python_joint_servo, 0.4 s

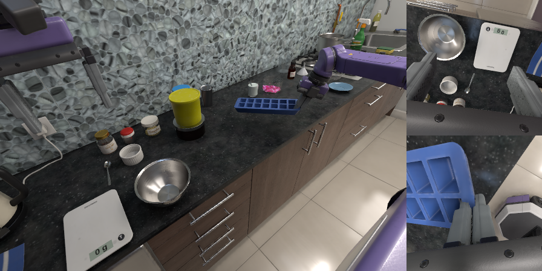R joints 127 83 48 73 84 90 14, 503 -582 115, 25 21 -95, -77 -55 -33, 6. L joints 155 16 43 74 13 -120 75, 488 132 413, 0 0 -100, 0 100 0, 94. Torso joints 770. Camera 142 97 542, 69 -40 -61, -57 -82 -11
right.servo_j([2.223, 1.440, 0.845, 1.273, 1.475, 1.572, 0.241])
right.gripper.move(0.006)
left.servo_j([2.713, 0.277, 0.758, 1.285, 0.220, -2.087, 1.305])
left.gripper.move(0.094)
torso.move(0.770)

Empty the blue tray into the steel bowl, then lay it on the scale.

right.servo_j([2.360, 1.426, 0.877, 1.530, 1.335, 1.849, 0.377])
right.gripper.move(0.005)
left.servo_j([2.714, 0.278, 0.758, 1.287, 0.218, -2.085, 1.304])
